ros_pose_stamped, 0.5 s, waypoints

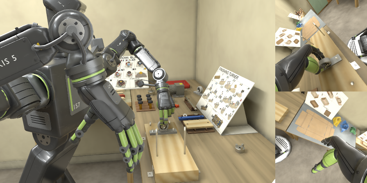R 384 -309 1169, -34 -10 -94, 90 27 -35, 96, tips 15 -12 123, 21 106 124, 4 106 125, -13 107 122, -28 104 102. L 269 341 931, 3 1 -100, -49 87 0, 20, tips 16 -29 124, 24 -64 126, 7 -64 125, -10 -42 56, -22 -41 51. Base. Camera 629 -646 1407, -42 86 -29, 90 43 -5
right_pose: {position: {x: 0.3839, y: -0.3090, z: 1.1686}, orientation: {x: -0.587, y: -0.790, z: 0.144, w: 0.106}}
right_gripper: {position: 0.0960}
right_thumb: {thumb_x: 0.0150, thumb_y: -0.0121, thumb_z: 0.1230}
right_index: {index_x: 0.0211, index_y: 0.1057, index_z: 0.1242}
right_middle: {middle_x: 0.0040, middle_y: 0.1064, middle_z: 0.1253}
right_ring: {ring_x: -0.0125, ring_y: 0.1068, ring_z: 0.1216}
right_little: {little_x: -0.0281, little_y: 0.1044, little_z: 0.1022}
left_pose: {position: {x: 0.2687, y: 0.3410, z: 0.9310}, orientation: {x: -0.252, y: 0.968, z: 0.004, w: 0.015}}
left_gripper: {position: 0.0204}
left_thumb: {thumb_x: 0.0155, thumb_y: -0.0286, thumb_z: 0.1244}
left_index: {index_x: 0.0238, index_y: -0.0636, index_z: 0.1256}
left_middle: {middle_x: 0.0065, middle_y: -0.0643, middle_z: 0.1252}
left_ring: {ring_x: -0.0101, ring_y: -0.0422, ring_z: 0.0562}
left_little: {little_x: -0.0217, little_y: -0.0414, little_z: 0.0509}
base: {forward: 0.0000, left: 0.0000, turn_left: 0.000}

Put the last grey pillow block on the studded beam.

right_pose: {position: {x: 0.3840, y: -0.3089, z: 1.1686}, orientation: {x: -0.587, y: -0.790, z: 0.144, w: 0.106}}
right_thumb: {thumb_x: 0.0149, thumb_y: -0.0120, thumb_z: 0.1231}
right_index: {index_x: 0.0211, index_y: 0.1056, index_z: 0.1243}
right_middle: {middle_x: 0.0039, middle_y: 0.1063, middle_z: 0.1253}
right_ring: {ring_x: -0.0126, ring_y: 0.1067, ring_z: 0.1216}
right_little: {little_x: -0.0282, little_y: 0.1043, little_z: 0.1022}
left_pose: {position: {x: 0.2685, y: 0.3409, z: 0.9520}, orientation: {x: -0.252, y: 0.968, z: 0.004, w: 0.014}}
left_gripper: {position: 0.0404}
left_thumb: {thumb_x: 0.0146, thumb_y: -0.0192, thumb_z: 0.1245}
left_index: {index_x: 0.0238, index_y: -0.0746, index_z: 0.1256}
left_middle: {middle_x: 0.0066, middle_y: -0.0752, middle_z: 0.1253}
left_ring: {ring_x: -0.0100, ring_y: -0.0402, ring_z: 0.0633}
left_little: {little_x: -0.0208, little_y: -0.0395, little_z: 0.0571}
